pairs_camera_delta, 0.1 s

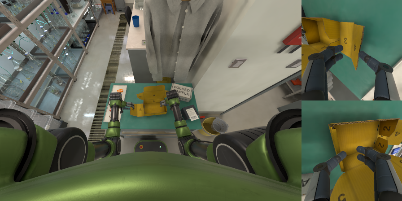R 121 41 953, -43 33 84, -89 -6 -44, 25, tips 0 -22 146, 12 20 146, -12 20 146. L -190 69 954, 57 31 76, -81 34 48, 37, tips 0 25 145, 12 -29 147, -12 -29 147. Base. Head 0 63. Camera 967, 0 -45 -89

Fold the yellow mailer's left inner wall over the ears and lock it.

R: position x=+0 y=+6 z=+9 rotation rx=-0.5 ry=-0.7 rz=+0.3 grip=+18 thumb thumb_x=+0 thumb_y=-17 thumb_z=+3 index index_x=+0 index_y=+1 index_z=+0 middle middle_x=+0 middle_y=+0 middle_z=+0 | L: position x=-22 y=+16 z=+29 rotation rx=+0.0 ry=+1.1 rz=-0.6 grip=+3 thumb thumb_x=+0 thumb_y=+3 thumb_z=+0 index index_x=+0 index_y=+0 index_z=+0 middle middle_x=+0 middle_y=+0 middle_z=+0 | base forward=+0 left=+0 turn_left=+0.0 | head pan=+0.1 tilt=+0.0
